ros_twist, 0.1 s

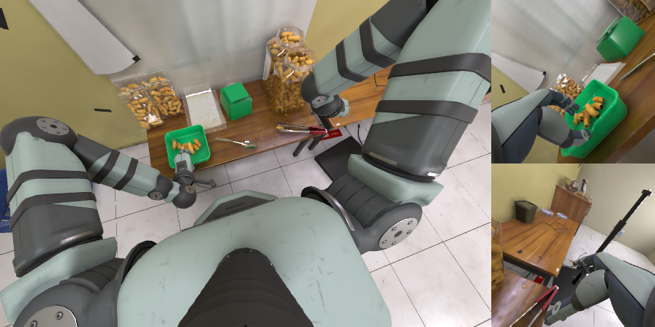R 388 -425 182, 38 -12 -91, -20 -98 5, 81, tips 13 -10 103, 18 89 104, 3 90 105, -11 90 102. L 404 115 75, 44 0 -90, -90 0 -44, 37, tips 13 -15 104, 20 -64 106, 5 -64 105, -8 -34 55. Camera 106 -18 671, 34 -11 -93, -31 -95 0

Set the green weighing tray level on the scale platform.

right_twist: {linear: {x: 0.000, y: 0.000, z: 0.000}, angular: {x: 0.00, y: 0.00, z: 0.00}}
right_gripper: {position: 0.081}
right_thumb: {thumb_x: 0.000, thumb_y: 0.000, thumb_z: 0.000}
right_index: {index_x: 0.000, index_y: 0.000, index_z: 0.000}
right_middle: {middle_x: 0.000, middle_y: 0.000, middle_z: 0.000}
right_ring: {ring_x: 0.000, ring_y: 0.000, ring_z: 0.000}
left_twist: {linear: {x: 0.013, y: 0.025, z: -0.084}, angular: {x: 0.00, y: 0.00, z: 0.00}}
left_gripper: {position: 0.035}
left_thumb: {thumb_x: 0.001, thumb_y: -0.011, thumb_z: -0.003}
left_index: {index_x: 0.000, index_y: 0.019, index_z: -0.010}
left_middle: {middle_x: 0.000, middle_y: 0.012, middle_z: -0.001}
left_ring: {ring_x: 0.000, ring_y: 0.000, ring_z: 0.000}
